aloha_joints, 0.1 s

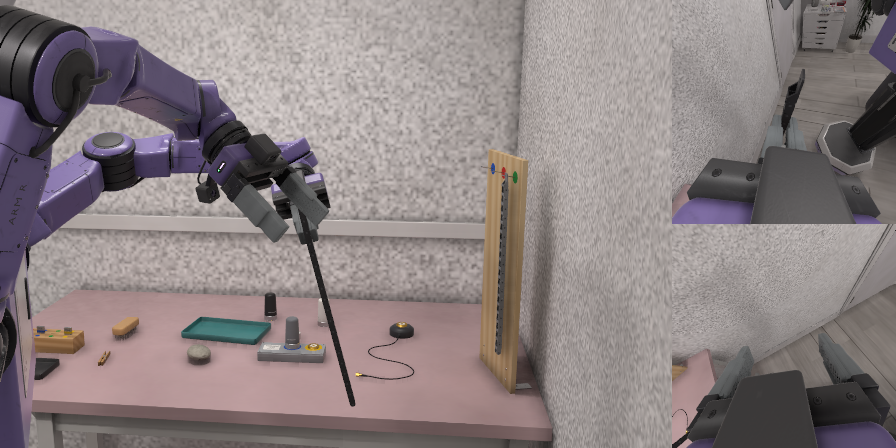R joints 162 3 54 97 -27 -111 147, 467 -80 503, 51 -56 -65, -74 -67 -1, 94. L joints 121 44 56 69 25 -99 -74, 565 175 422, -15 -86 -49, -92 30 -24, 9. Torso joints 770. Base. Camera 196 -950 698, 34 92 -22, 94 -35 0
[2.105, 0.775, 0.981, 1.209, 0.438, -1.721, -1.296, 0.10, 2.835, 0.044, 0.941, 1.691, -0.477, -1.933, 2.564, 1.00, 0.770, 0.000, 0.000, 0.000]

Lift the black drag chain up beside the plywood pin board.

[2.091, 0.763, 0.983, 1.182, 0.449, -1.738, -1.295, 0.00, 2.823, 0.039, 0.938, 1.677, -0.480, -1.933, 2.558, 1.00, 0.770, 0.016, 0.000, 0.023]
